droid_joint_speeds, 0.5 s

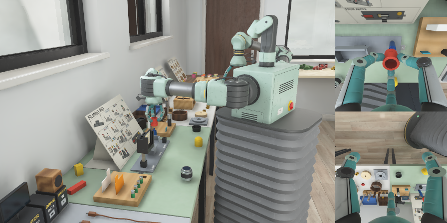R joints 114 71 -87 119 -124 139 88, 367 -371 317, 0 0 -100, 0 100 0, 142, tips 0 -82 147, 71 41 147, -71 41 147. L joints 91 21 -92 73 -123 106 -12, 594 118 152, 1 0 -100, 86 -50 0, 31, tips 0 24 146, 21 -13 146, -19 -12 146. Torso joints 433. Base. Camera -498 1171 670, 65 -70 -30, -73 -68 -2

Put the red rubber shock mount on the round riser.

[0.00, 0.00, 0.00, 0.00, 0.00, 0.00, 0.00, 0.00, 0.000, 0.000, 0.000, 0.000, 0.000, 0.000, 0.000, 0.000, 0.000, -0.03, -0.03, 0.00, -0.04, -0.01, -0.03, 0.00, 0.89, 0.000, 0.000, 0.000, 0.000, 0.000, 0.000, 0.000, 0.000, 0.000, 0.000, 0.000, 0.000, 0.000]
